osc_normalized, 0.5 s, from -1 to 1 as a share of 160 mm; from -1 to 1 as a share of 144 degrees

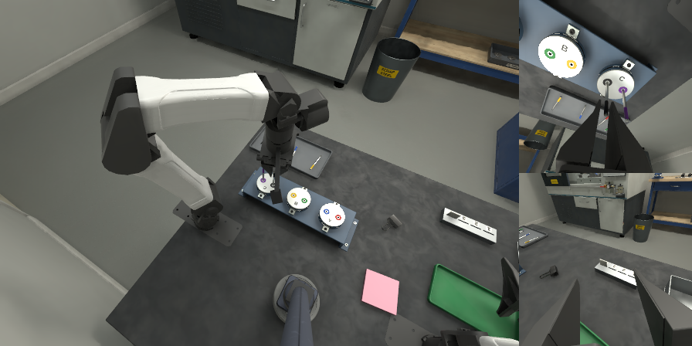R 283 -368 128, 80 53 -27, 58 -80 14, 75. L 218 177 115, 24 9 -97, -32 95 1, 14. Camera -99 36 633, 48 28 -83, 51 -86 0

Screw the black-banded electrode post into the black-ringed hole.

[0.000, 0.000, 0.000, 0.000, 0.000, 0.000, -1.00, 0.005, 0.003, 0.001, 0.004, -0.005, 0.345, 0.75]
